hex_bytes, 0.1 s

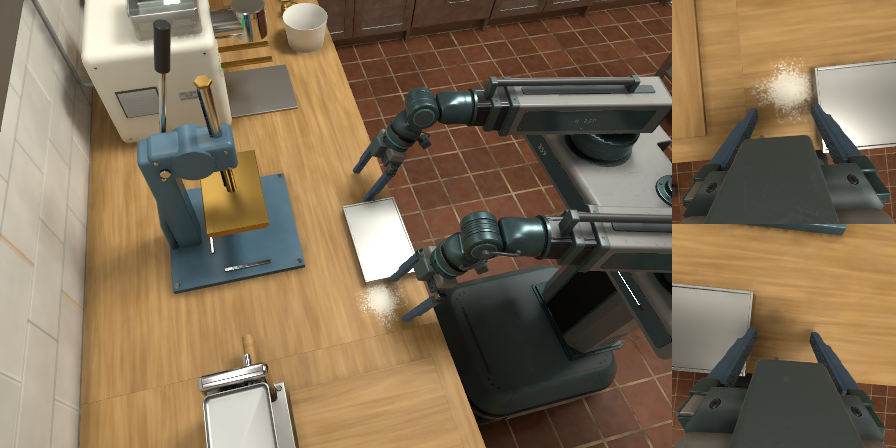R 85 903 697, -44 89 -14, -25 2 97, 79. L 156 904 404, -45 89 -8, -22 -3 97, 79. Camera 927, 2 84 54, 100 -2 0

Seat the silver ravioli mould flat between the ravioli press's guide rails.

8007F17F68008138090008048157F78028107F8000
